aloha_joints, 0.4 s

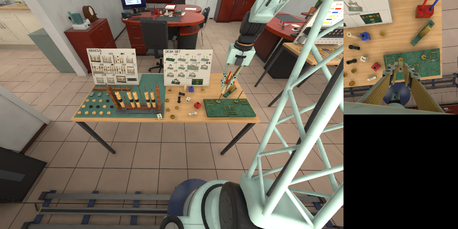R joints 13 28 109 0 43 1, 708 -155 954, 0 0 -100, -24 -97 0, 21. Torso joints 24. Base. Camera 55 211 1447, 62 1 -79, 1 -100 0
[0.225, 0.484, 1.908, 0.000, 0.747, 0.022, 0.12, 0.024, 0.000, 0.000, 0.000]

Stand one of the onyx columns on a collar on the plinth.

[0.225, 0.551, 1.953, 0.000, 0.634, 0.022, 0.07, 0.024, 0.000, 0.000, 0.000]
